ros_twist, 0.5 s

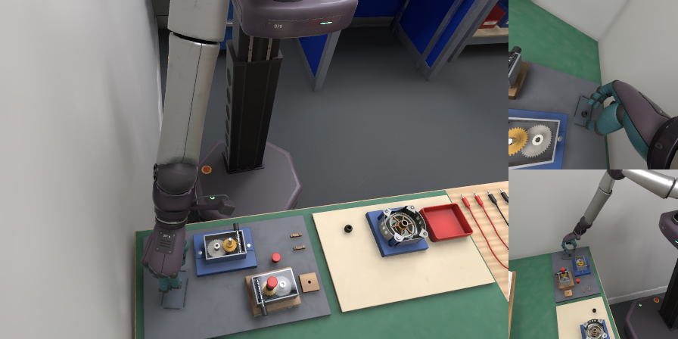R 580 -341 79, 2 2 -100, 90 -43 1, 28, tips 15 25 125, 24 68 126, 6 68 125, -10 40 66, -21 39 60. Camera 806 -297 803, -51 21 -83, 25 97 9

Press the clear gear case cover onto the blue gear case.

twist: {linear: {x: 0.007, y: -0.014, z: -0.053}, angular: {x: -0.01, y: 0.04, z: 0.10}}
gripper: {position: 0.027}
thumb: {thumb_x: 0.000, thumb_y: 0.000, thumb_z: 0.000}
index: {index_x: 0.000, index_y: 0.000, index_z: 0.000}
middle: {middle_x: 0.000, middle_y: 0.000, middle_z: 0.000}
ring: {ring_x: 0.000, ring_y: 0.000, ring_z: 0.000}
little: {little_x: 0.000, little_y: 0.000, little_z: 0.000}
